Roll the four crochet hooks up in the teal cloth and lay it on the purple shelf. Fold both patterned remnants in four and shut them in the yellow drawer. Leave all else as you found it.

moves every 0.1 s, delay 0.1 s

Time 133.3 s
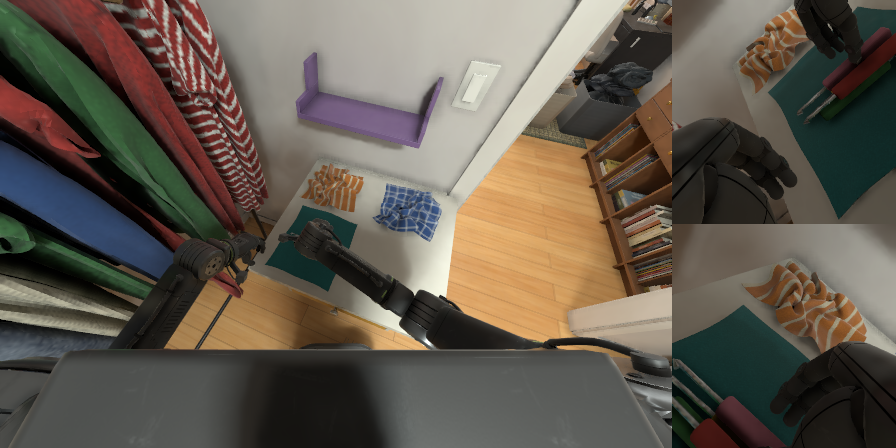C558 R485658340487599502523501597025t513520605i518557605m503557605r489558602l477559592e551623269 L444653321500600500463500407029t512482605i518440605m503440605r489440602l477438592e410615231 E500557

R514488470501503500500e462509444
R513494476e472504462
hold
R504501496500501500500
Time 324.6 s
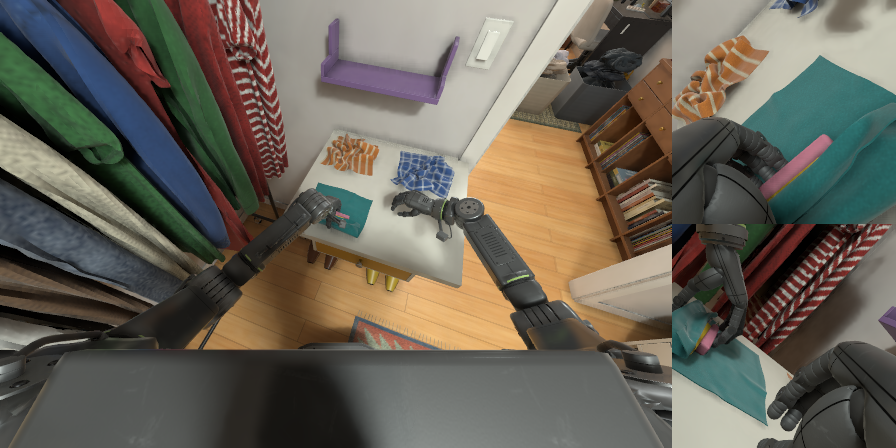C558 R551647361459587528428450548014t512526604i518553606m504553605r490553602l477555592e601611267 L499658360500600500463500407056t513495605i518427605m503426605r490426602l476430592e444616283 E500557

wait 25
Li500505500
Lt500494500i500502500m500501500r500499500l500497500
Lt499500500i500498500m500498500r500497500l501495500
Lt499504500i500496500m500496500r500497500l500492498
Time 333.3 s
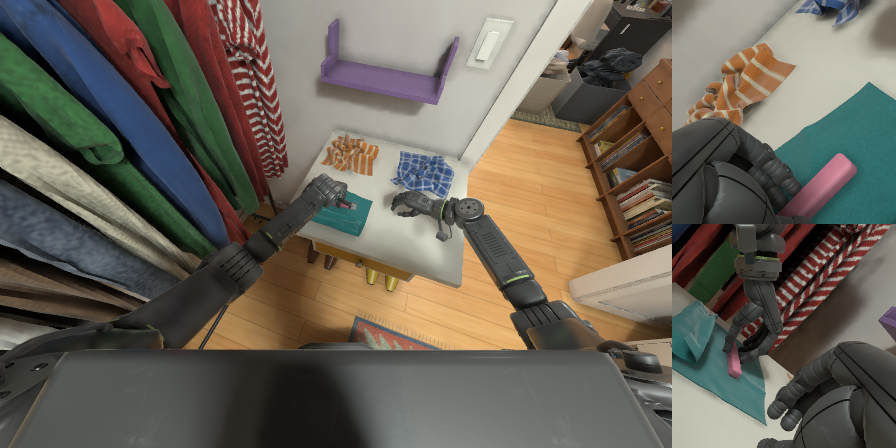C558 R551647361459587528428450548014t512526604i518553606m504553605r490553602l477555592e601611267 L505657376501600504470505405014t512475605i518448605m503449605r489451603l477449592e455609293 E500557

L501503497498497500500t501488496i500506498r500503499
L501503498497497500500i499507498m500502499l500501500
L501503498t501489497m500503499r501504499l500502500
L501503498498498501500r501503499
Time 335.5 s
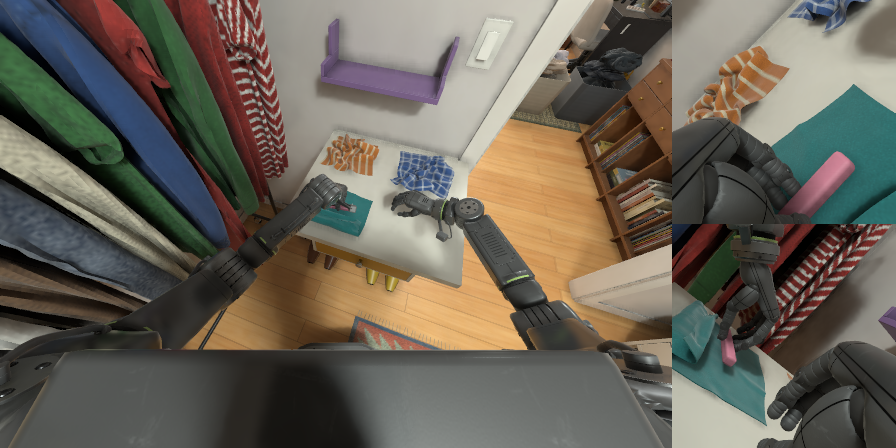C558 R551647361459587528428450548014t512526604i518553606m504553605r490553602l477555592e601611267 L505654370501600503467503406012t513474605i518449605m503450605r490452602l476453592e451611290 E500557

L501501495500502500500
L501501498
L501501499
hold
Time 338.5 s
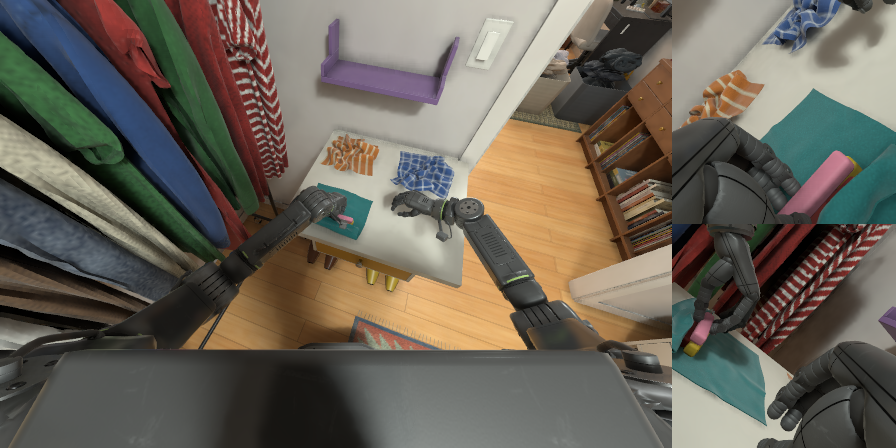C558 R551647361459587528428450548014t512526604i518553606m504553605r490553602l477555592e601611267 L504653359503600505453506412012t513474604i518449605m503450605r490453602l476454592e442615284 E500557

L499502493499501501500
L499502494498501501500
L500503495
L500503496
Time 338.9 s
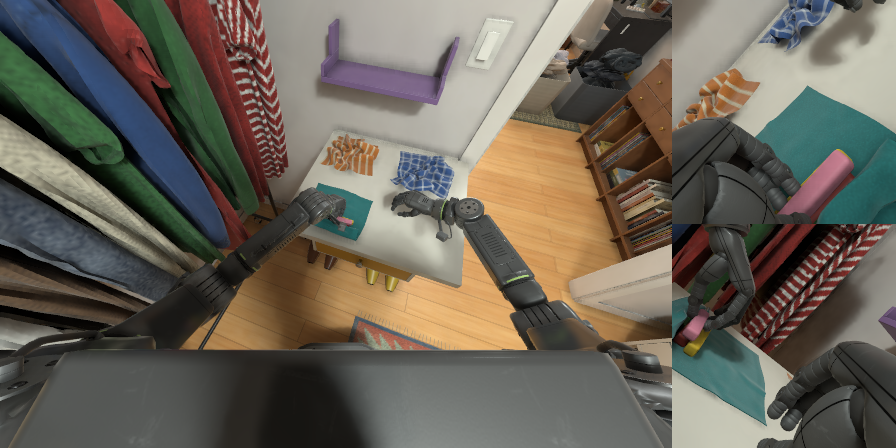C558 R551647361459587528428450548014t512526604i518553606m504553605r490553602l477555592e601611267 L503653358502600504452505412012t513474604i518449605m503450605r490453602l476454592e441615283 E500557

hold
L501502498
hold
hold
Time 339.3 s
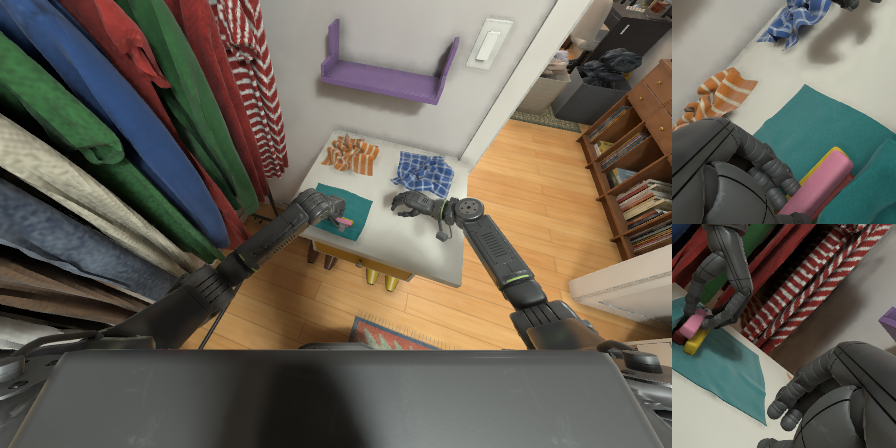C558 R551647361459587528428450548014t512526604i518553606m504553605r490553602l477555592e601612267 L503654357502600504452504413012t513474604i518449605m503450605r490453602l476454592e441615283 E500557

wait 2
L501503499
L501503499501500500500
hold
L502503499
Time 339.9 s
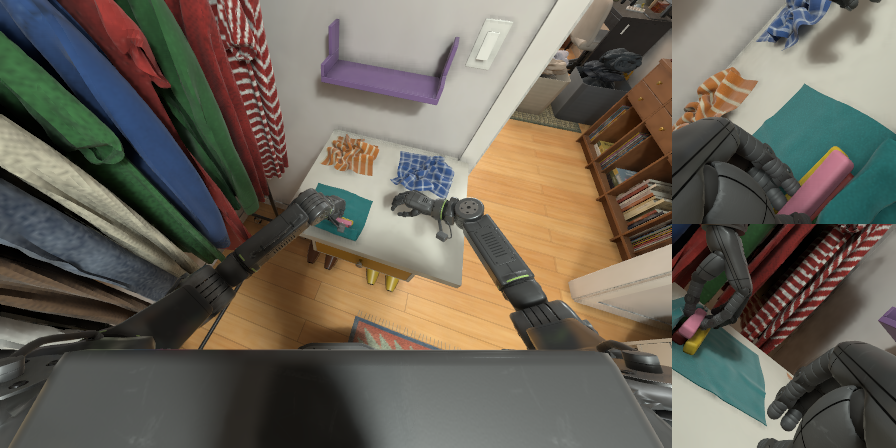C558 R551647361459587528428450548014t512526604i518553606m504553605r490553602l477555592e601612267 L503654357502600504452504413011t513474604i518449605m503450605r490453602l476454592e440615283 E500557

hold
hold
hold
hold
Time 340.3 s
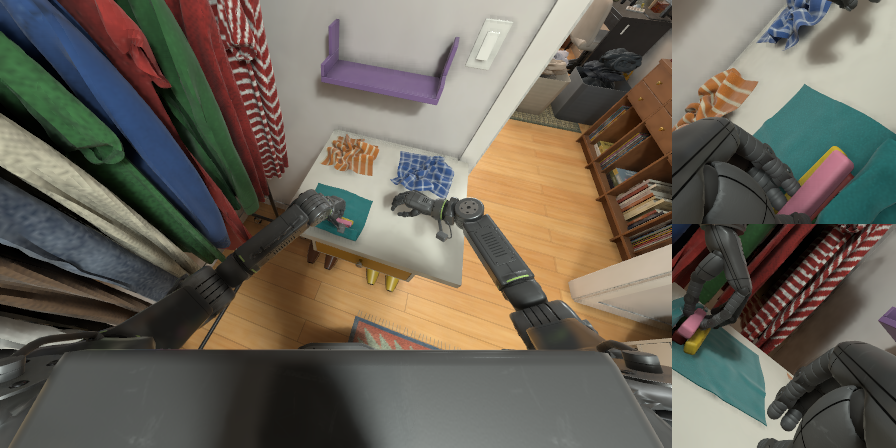C558 R551647361459587528428450548014t512526604i518553606m504553605r490553602l477555592e601612268 L503654357502600504452505413011t513474604i518449605m503450605r490453602l476454592e440615283 E500557

hold
L501503500501500499500t501489497i500506498m500501499r500500499l500498500
L501502500502500499500t500499499i500497500m500493500r500492500l499491501
L501502499503500498500t500511500i500487500m500487500r500487500l499485501
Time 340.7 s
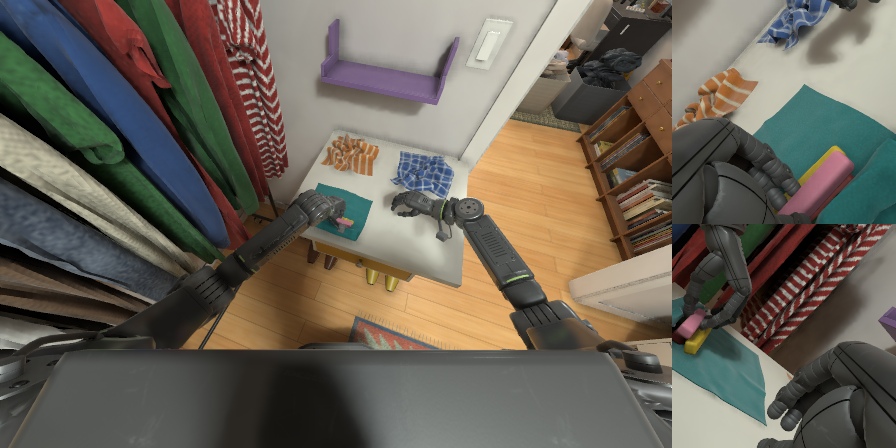C558 R551647361459587528428450548014t512526604i518553606m504553605r490553602l477555592e601612268 L503654357502600505452505413011t513474604i518449605m503450605r490452602l476453592e440615283 E500557

L501501499504500498500t500515500i500485500r500485500l500482500
L501500499505500498500t500515500i500487500m500489500
L501500498505500498500t500511500i500494500r500492500l501491499
L501500498505500497500
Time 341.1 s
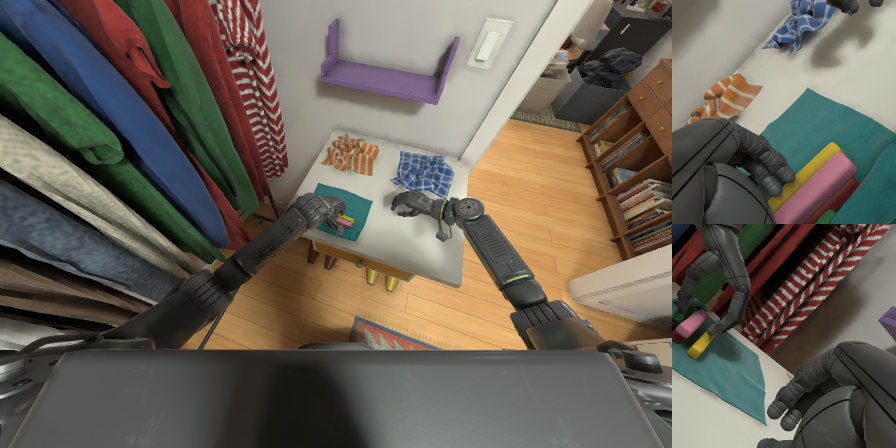C558 R551647361459587528428450548014t512526604i518553606m504553605r490553602l477555592e601611267 L503654357505599509452510413037t513486604i518434605m503437605r489437602l476435592e439616280 E500557

L501500498504500497500t500502500l501498500
L501500498504500497500t500499500
L501500499504500498500t500498500
L501500499504500498500t500498500
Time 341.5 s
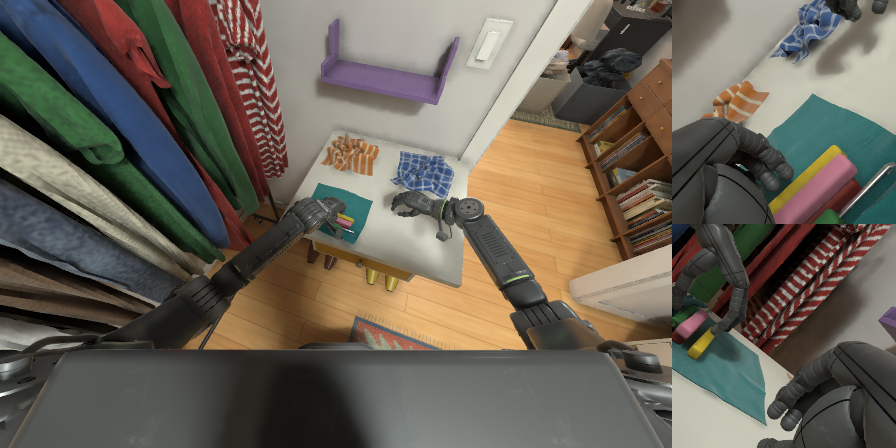C558 R551647361459587528428450548014t512526604i518553606m504553605r490553602l477555592e601611267 L503653356508599514452516414045t513491604i518432605m503433605r489433602l477431592e438617278 E500557

L501500499
L501500498502500499500
hold
hold
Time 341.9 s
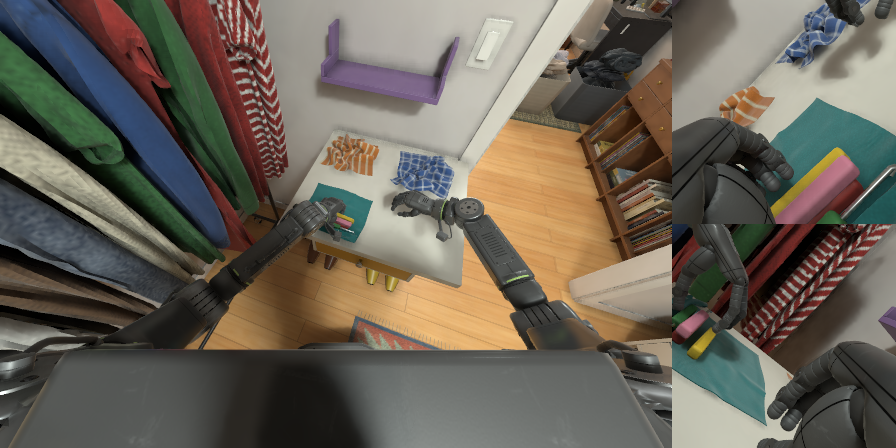C558 R551647361459587528428450548014t512526604i518553606m504553605r490553602l477555592e601611267 L502653356510598518453520414044t513489604i518432605m503433605r489433602l477431592e437618277 E500557

hold
hold
L500502501499499501500t500505500i500494500m500494500r500494500l500494500
L499502503497498502500t500507500i500493500m500492500r500492500
L497502506494496503500
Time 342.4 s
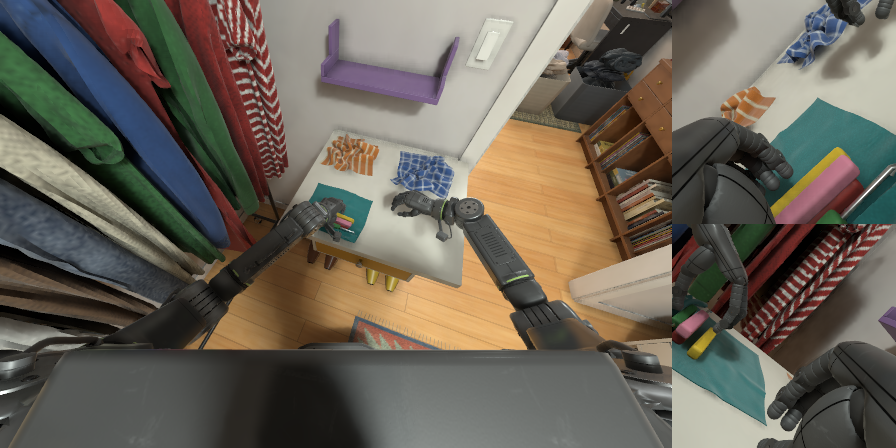C558 R551647361459587528428450548014t512526604i518553606m504553605r490553602l477555592e601611267 L502653357510598518453520414049t513491604i518429606m503430605r489430602l477427592e437618276 E500557

L496502507493495504500l500498499
L495503508492494504500
L495503508491495505500
L497504506489496506500
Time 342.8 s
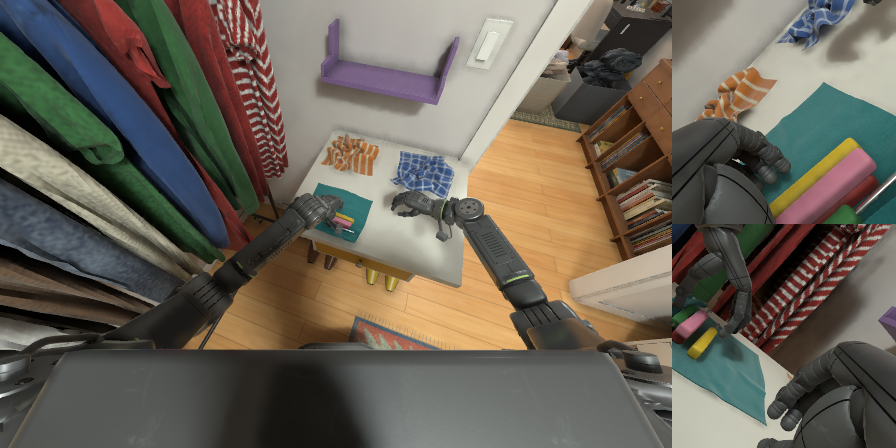C558 R551647361459587528428450548014t512526604i518553606m504553605r490553602l477555592e601611267 L500654359504600508458509410058t513496604i518426605m503425605r489425602l477426592e440616281 E500557

L499504505486498507500
L501506503484499507500e502485521
L502506502484499507500e500483523
L502505499488500506500e495485517
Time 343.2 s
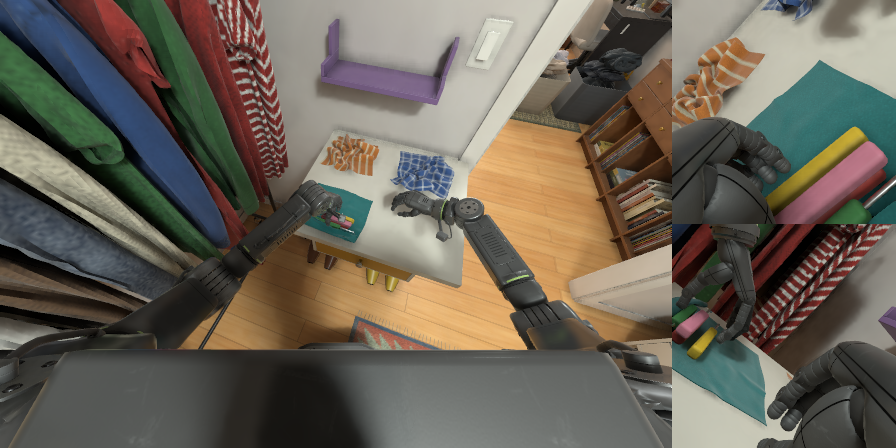C558 R551647361459587528428450548014t512526604i518553606m504553605r490553602l477555592e601612267 L499655360497600493460492409058t513496604i518426605m503425605r489425602l477426592e443613286 E500557

L501503497e489491509
L500502495
L500502494500500500500
L500502493501500499500
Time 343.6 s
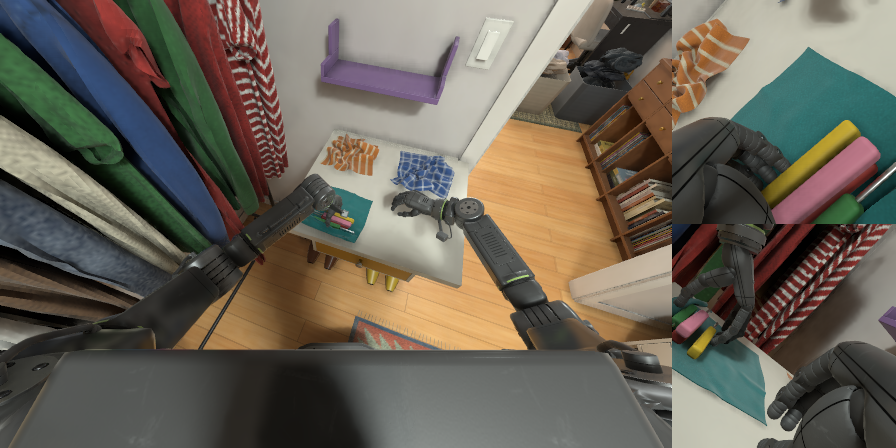C558 R551647361459587528428450548014t512526604i518553606m504553605r490553602l477555592e601611267 L499656359493599485460483410058t513496604i518426605m503425605r489425602l477426592e444609291 E500557

L500502493502500499500
L501502493503500499500
L501502494504500498500
L501502494
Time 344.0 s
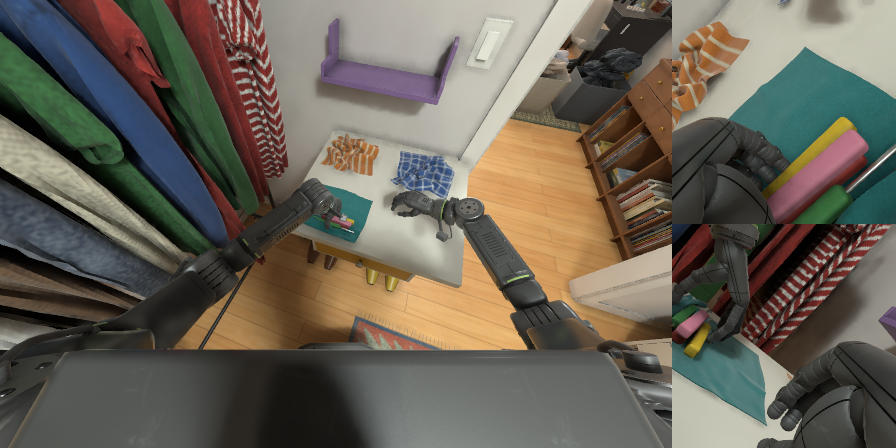C558 R551647361459587528428450548014t512526604i518553606m504553605r490553602l477555592e601611267 L499656357494599487460486409058t513496604i518426605m503425605r489425602l477426592e442610289 E500557

L500502495503500499500
hold
hold
hold
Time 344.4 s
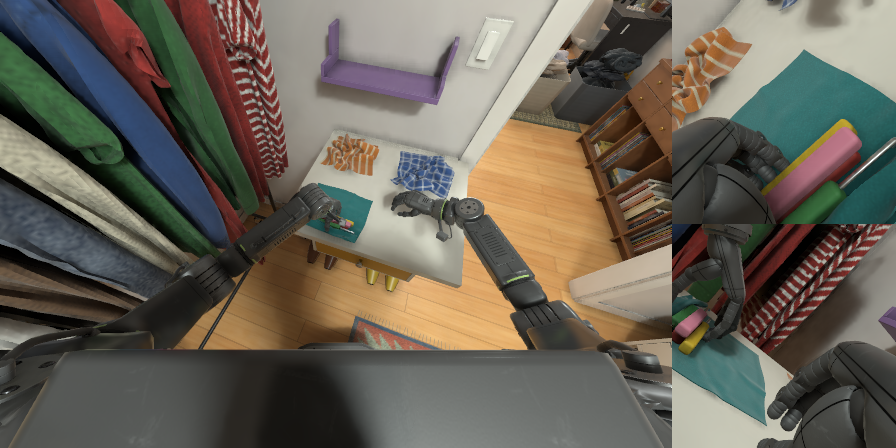C558 R551647361459587528428450548014t512526604i518553606m504553605r490553602l477555592e601611267 L499657356496599491460490409058t513496604i518425605m503425605r489425602l477426592e441612287 E500557

L501500499503500499500
L501499499506500497500
L500497499511500495500
L500495499515500493500
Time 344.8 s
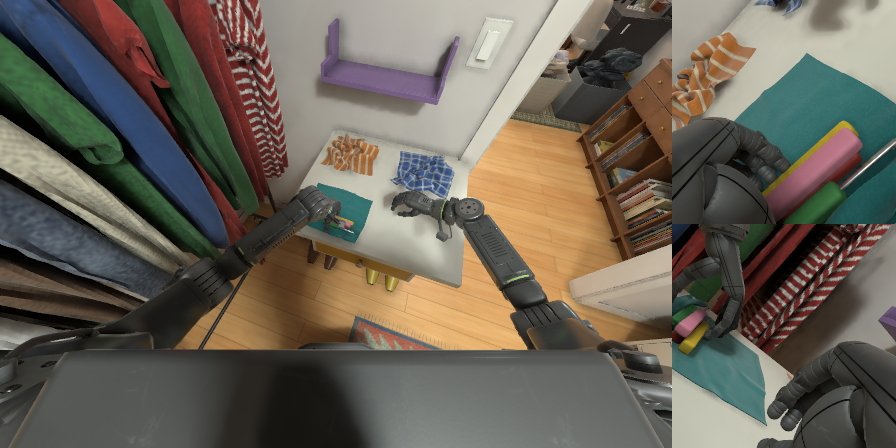C558 R551647361459587528428450548014t512526604i518553606m504553605r490553602l477555592e601611267 L499656356499600497460497408058t513496604i518425605m503425605r489425602l477426592e439613285 E500557

L499496499517500492500
L498497498518500492500
L497498498518500492500
L496499497517500492500
